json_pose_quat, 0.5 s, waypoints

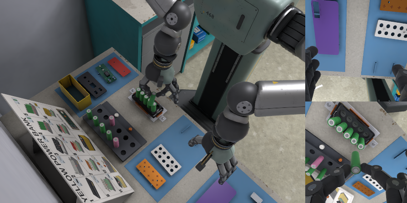R 447 -7 153, 14 0 -99, -69 71 -10, 13, tips 0 -17 144, 23 84 142, 0 14 146, -23 78 145. L 491 278 156, 0 0 -100, -1 -100 0, 123, tips 0 71 145, 23 -69 147, 0 -69 147, -23 -69 147. Base. Camera 853 336 968, -40 -34 -85, -72 69 6
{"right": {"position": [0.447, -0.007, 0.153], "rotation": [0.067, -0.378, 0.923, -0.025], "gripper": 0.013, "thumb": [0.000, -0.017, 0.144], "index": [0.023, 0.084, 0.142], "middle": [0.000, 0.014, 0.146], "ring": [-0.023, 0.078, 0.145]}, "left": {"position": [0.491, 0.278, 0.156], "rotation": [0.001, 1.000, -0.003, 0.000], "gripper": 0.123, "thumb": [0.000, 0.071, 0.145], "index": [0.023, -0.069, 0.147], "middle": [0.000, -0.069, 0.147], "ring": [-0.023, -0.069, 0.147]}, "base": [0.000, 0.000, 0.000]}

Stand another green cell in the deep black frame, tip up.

{"right": {"position": [0.399, -0.008, 0.109], "rotation": [0.092, -0.377, 0.921, -0.037], "gripper": 0.000, "thumb": [0.000, -0.006, 0.141], "index": [0.023, 0.078, 0.145], "middle": [0.000, -0.002, 0.140]}, "left": {"position": [0.491, 0.279, 0.156], "rotation": [0.000, 1.000, -0.003, 0.000], "gripper": 0.122}}
